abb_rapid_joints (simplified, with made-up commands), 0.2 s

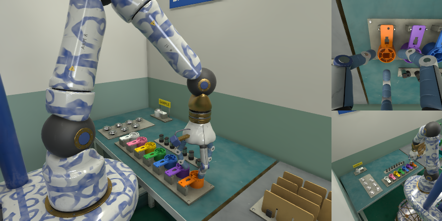R joints -18 13 -46 131 14 41 -98, 354 -138 66, 0 0 -100, 51 86 0, 51, tips 0 -34 146, 29 17 147, -29 17 146. Torso joints 457. Base. Camera -41 -468 416, 61 73 -32, 77 -64 -1
MoveAbsJ [-17.6,13.1,-46.2,131.1,14.1,40.7,-98.2], v10, fine, tool0;
g_MoveTo 51.3;
Set_thumb [0.0,-33.7,146.2];
Set_index [28.9,16.7,146.5];
Set_middle [-29.4,16.8,146.2];
Set_torso [457.0];
Set_base [0.0,0.0,0.0];

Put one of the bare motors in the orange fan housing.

MoveAbsJ [-20.2,14.4,-47.6,129.8,15.6,41.5,-95.3], v60, fine, tool0;
g_MoveTo 44.0;
Set_thumb [0.0,-29.7,146.2];
Set_index [24.9,14.7,146.5];
Set_middle [-25.4,14.8,146.2];
Set_torso [457.8];
Set_base [0.2,0.0,0.0];
